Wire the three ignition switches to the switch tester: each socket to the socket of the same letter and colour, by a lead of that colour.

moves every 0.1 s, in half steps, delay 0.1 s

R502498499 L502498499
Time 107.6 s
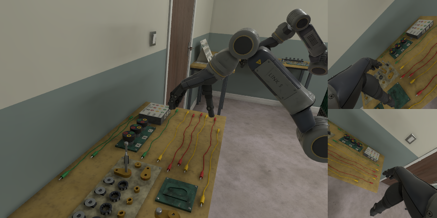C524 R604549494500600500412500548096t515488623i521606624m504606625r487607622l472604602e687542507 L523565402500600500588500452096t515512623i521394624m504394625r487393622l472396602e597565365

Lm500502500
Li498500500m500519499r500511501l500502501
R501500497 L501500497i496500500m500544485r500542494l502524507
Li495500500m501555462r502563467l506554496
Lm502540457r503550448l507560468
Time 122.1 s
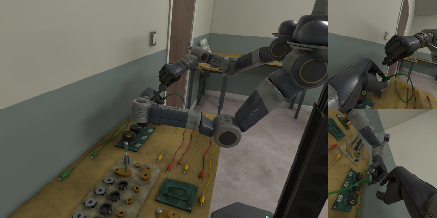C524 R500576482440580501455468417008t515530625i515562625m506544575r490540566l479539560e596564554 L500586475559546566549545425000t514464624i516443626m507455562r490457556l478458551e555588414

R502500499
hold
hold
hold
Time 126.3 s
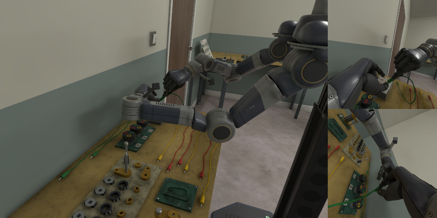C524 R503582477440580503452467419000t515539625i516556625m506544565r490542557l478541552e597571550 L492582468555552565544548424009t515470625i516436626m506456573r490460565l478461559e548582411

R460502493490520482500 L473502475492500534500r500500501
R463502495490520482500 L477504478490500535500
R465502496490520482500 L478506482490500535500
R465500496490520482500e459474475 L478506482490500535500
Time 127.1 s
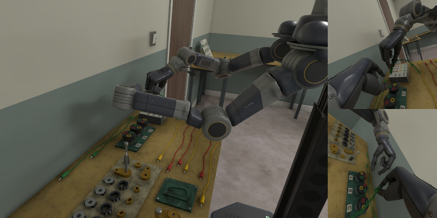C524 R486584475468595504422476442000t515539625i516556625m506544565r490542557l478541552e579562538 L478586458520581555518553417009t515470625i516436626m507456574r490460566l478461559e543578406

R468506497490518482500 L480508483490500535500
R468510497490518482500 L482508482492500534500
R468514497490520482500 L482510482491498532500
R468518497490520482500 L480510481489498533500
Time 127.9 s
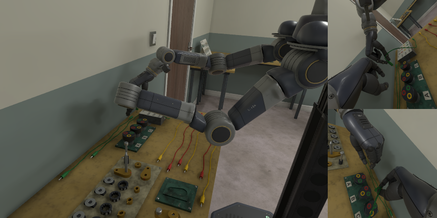C524 R472593472499600495404497471000t515539625i516556625m506544565r490542557l478541552e566553518 L465592448472586542491541409009t515470625i516436626m507456574r490460566l478461559e546581402

R496542501 L475512480491500532500
R500532500 L476512482492500528500
R502518501 L486508490495500516500
L497502497
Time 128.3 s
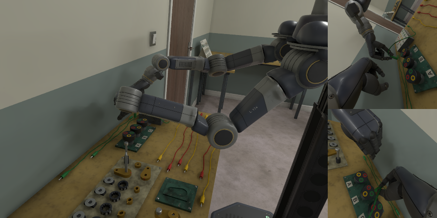C524 R470601472502600493403500474000t515539625i516556625m506544565r490542557l478541552e566555515 L459594444455581537483533407009t515470625i516436626m507456574r490460566l478461559e547582401

hold
hold
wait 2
L505496503
R505496503
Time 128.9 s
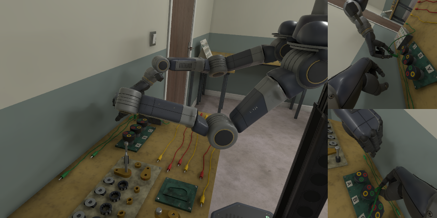C524 R470602472502600493403500474000t515539625i516556625m506544565r490542557l478541552e566555516 L458595443453580537483532407009t515470625i516436626m507456574r490460566l478461559e547582400

hold
hold
hold
R505506503498500501500
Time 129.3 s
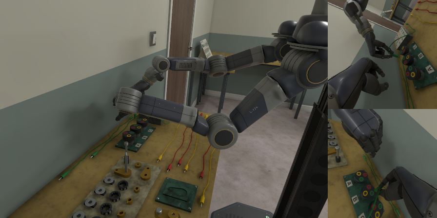C524 R470601473501600493403500474000t515539625i516556625m506544565r490542557l478541552e566555516 L458594444453580537482532407009t515470625i516436626m507456574r490460566l478461559e547582401

R506514505
R506518505498500499500
R506518505
R507514502
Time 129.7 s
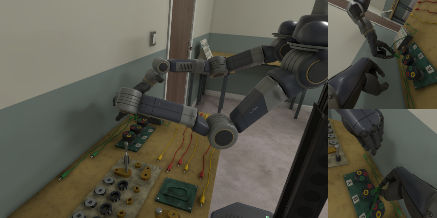C524 R471605473502600492403500474000t515539625i516556625m506544565r490542557l478541552e567557516 L458594444453580537483532407009t515470625i516436626m507456574r490460566l478461559e547582401

R504510501
R502508501
R502508501
R505510503
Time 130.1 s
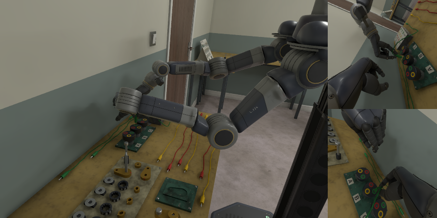C524 R471607473502600492403500474000t515539625i516556625m506544565r490542557l478541552e567558516 L458594444453580537483532407009t515470625i516436626m507456574r490460566l478461559e547582401

R505510503e498496501
R505506503
L503498503
hold
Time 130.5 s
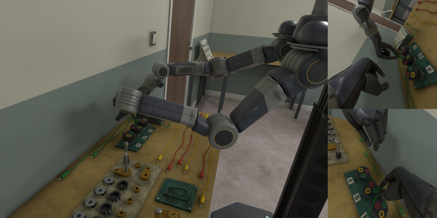C524 R471609473502600492403500474000t515539625i516555625m506544565r490542557l478541552e567558516 L458594444453580537483532407009t515470625i516436626m507456574r490460566l478461559e547582401

L502498501
R504504501
R505510503
R506518505
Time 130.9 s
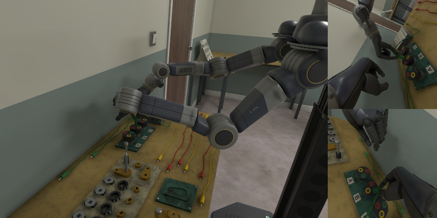C524 R471609473502600492403500474000t515539625i516555625m506544565r490542557l478541552e567558516 L458594444453580537483532407009t515470625i516436626m507456574r490460566l478461559e547582401

R506520505
R508522506
R510524505
R508526506
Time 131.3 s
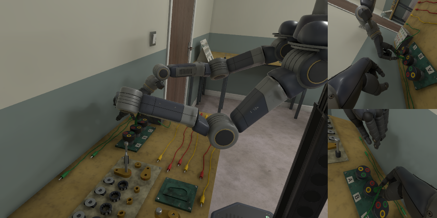C524 R471611474501600491403499474000t515540625i516556625m506544565r490542557l478541552e568559516 L459594444453580537483532407009t515470625i516436626m507456574r490460566l478461559e547582401

R508524506
R509520503
R507514502
R506506500
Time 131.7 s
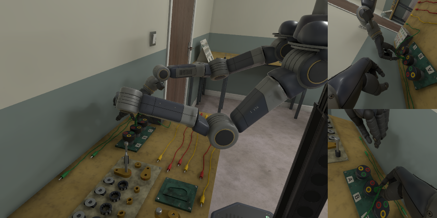C524 R471612474501600491403499474000t515540624i516556625m506544565r490542557l478541552e568559516 L459594444453580537483532407009t515470625i516436626m507456574r490460566l478461559e547582401

R504500499
R503494497
R503494497
hold
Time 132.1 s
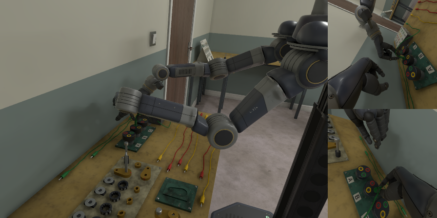C524 R471611473502600492403500474000t515539625i516556625m506544565r490542557l478541552e567558515 L458594444453580537483532407009t515470625i516436626m507456574r490460566l478461559e547582401

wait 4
R504494499
hold
hold
Ri501493498
Rt501504498i501496498m500500502r500500502l501500501
Rt501496499i500503499m500501504r500500504l501498503
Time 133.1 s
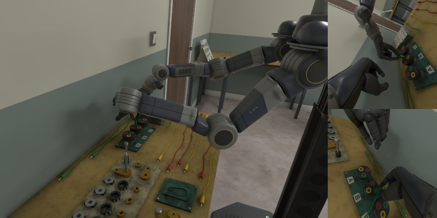C524 R471611473502600492403500474000t514539625i516556625m506544565r490542558l478541552e567558515 L458594444453580537483532407009t515470625i516436626m507456574r490460566l478461559e547582401

R504496501t500491500i499507500m500500504r500499504l501498506
Rt501491500i499508500m500498505r500499503l500499503
Ri499506501m500499505r500500502l500500502
Rm500499504r500500502l500500502
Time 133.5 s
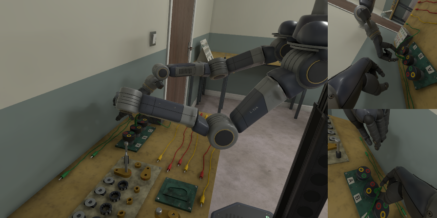C524 R471610473502600492403500474007t515531624i515563625m506543571r490541562l478540556e567558515 L458594444453580537483532407009t515470625i516436626m507456574r490460566l478461559e547582401

Rm500500502r500500502
R503496503i500499500m500500501r500500502 L504498501
R501476518l501500501 L516494504
R500452534500502500500r500499501 L528488504
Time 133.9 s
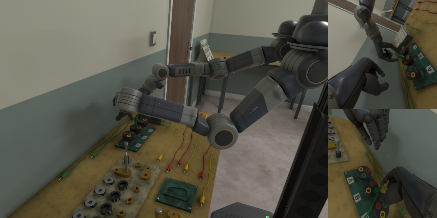C524 R471610474502600492403500474009t515529624i515564626m507543574r490542564l478539558e567558515 L459594444453580537483532407009t515470625i516436626m507456574r490460566l478461559e547582401

R510432541 L540484507
R525426549500504500500r500499501l500500501 L546484507
R544448562502510499500 L551482510
R558478574502512499500e544520576 L555480508
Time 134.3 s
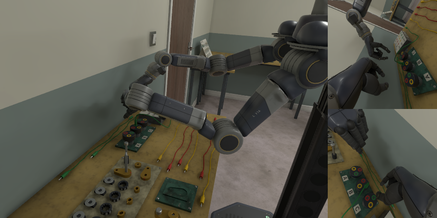C524 R475595486502600493402500478009t515529624i515564626m507543574r490541566l479539560e570557528 L469591445453580536483532407009t515470625i516436626m507456574r490460566l478461559e554588401

R566498580502514499500e552528574 L557480508500500500500
R567508582502516501500e560534565 L557480510
R566512580502516501500 L557480510
R566514578504516499500 L557480508
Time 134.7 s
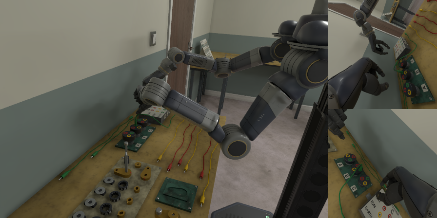C524 R489596504499600494401499490009t515529624i515564626m507543574r490540566l478539560e584564543 L481586447453580536483532407009t515470625i516436626m507456574r490460566l478461559e561593402

R566514578504518499500 L556480506
R566512578504518499500e566528538 L554480506
R566512578504516499500e567524534 L554480506
R566512578502516499500e568526525 L557480508
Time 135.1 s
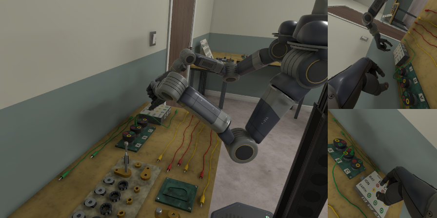C524 R502599519499600497400499502009t515529624i515564626m507543574r490540566l479539560e595570550 L491583448452580536483532407009t515470625i516436626m507456574r490460566l478461559e566596402

R564514579502516499500e570528518 L554480506
R563518577504516499500e571526512 L552482505
R560528574504516499500e570528504 L547484504
R556540569502514499500e570532496 L544484506
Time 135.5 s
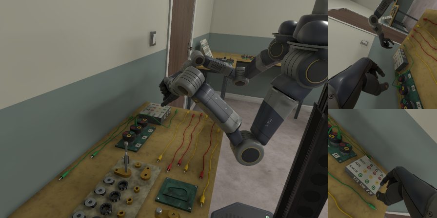C524 R516602537498600499401499515009t515529624i515564626m507543574r490540566l479539560e612576554 L503579450452580536483532407009t515470625i516436626m507456574r490460566l478461559e572598402

R545554553502510499500e559532486 L537488505
R530560537502506499500e544528480 L532490503
R516556518e528522481 L525492501
R509544508502502499500e515516487 L519492501
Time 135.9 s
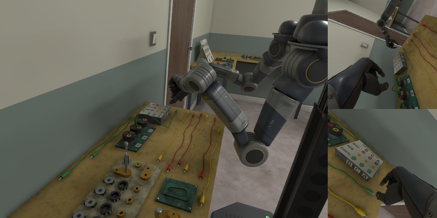C524 R524615548498600500402498521009t515529624i515564626m507543574r490540566l479539560e625583551 L511576451453580536483532407009t515470625i516436626m507456574r490460566l478461559e575599403

R505524503 L513494500
R502506499
hold
hold
hold
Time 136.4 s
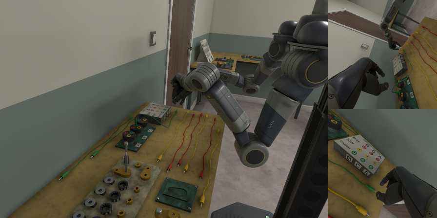C524 R525619548498600500402498522009t515529624i515564626m507543574r490540566l479539560e627586549 L513575451453580536483532407009t515470625i516436626m507456574r490460566l478461559e576600403

L501500498
R499500498 L499500496
hold
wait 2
R500516494501498502500
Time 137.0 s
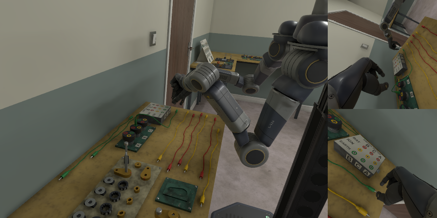C524 R524619548499600500402499522009t515529624i515564626m507543574r490540566l479539560e627586549 L512575451453580536483532407009t515470625i516436626m507456574r490460566l478461559e576600403

R497534489
R497540490
R498536494500498500500 L501500498
R501530498
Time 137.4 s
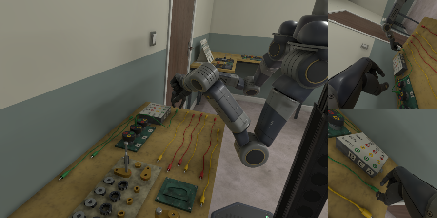C524 R524627547498600500402498521009t515529624i515564626m507543574r490540566l479539560e628588546 L512575451453580536483532407009t515470625i516436626m507456574r490460566l478461559e576600403

R502520499
R502510499
R501502498
Rt500501500
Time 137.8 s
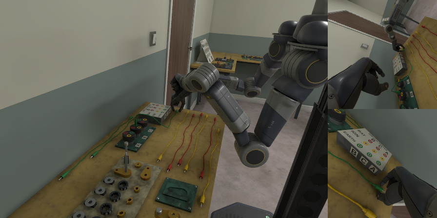C524 R524630546498600500402498520009t515529624i515564626m507543574r490540566l479539560e628589545 L513575451453580536483532407009t515470625i516436626m507456574r490460566l478461559e576600403

hold
Rt500503500i500495500
Rt500504500
Ri501494500
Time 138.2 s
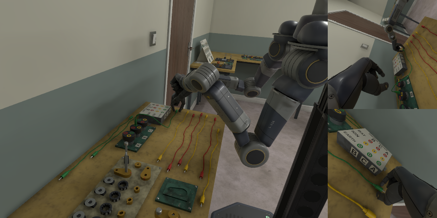C524 R523630546498600500402498520007t515530624i515562626m507543574r490540566l479539560e628589545 L512576451453580536483532407009t515470625i516436626m507456574r490460566l478461559e576600403

Rt500504500i501493500
Rt500504500
Rt500504500i501492499
Rt500502499i501493498
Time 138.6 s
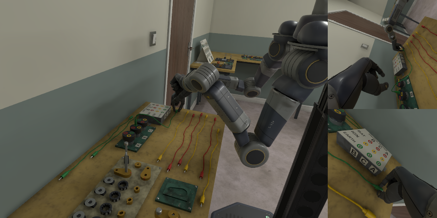C524 R523630546498600500402498520001t515534624i516558627m507543574r490540566l479539560e628589545 L512576451453580536483532407009t515470625i516436626m507456574r490460566l478461559e576600403

Rt501506498i502489496m500500498r500500498l500500498
Rt501511496i502487494m500500497r500500497l501500497
Rt501512496i502488495m500500497
Ri502489496m500500497r500500497l501501497
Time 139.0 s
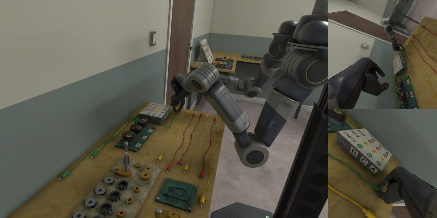C524 R523630546498600500402498520000t515534624i516555625m507543571r490540563l479539557e628589545 L512576451453580536483532407009t515470625i516436626m507456574r490460566l478461559e576600403

R502500499m500500497r500500497
R502496499m500500497l500500498 L502498499
R502478499m500500497r500501497l500500498 L502496506
R501456498 L502496514
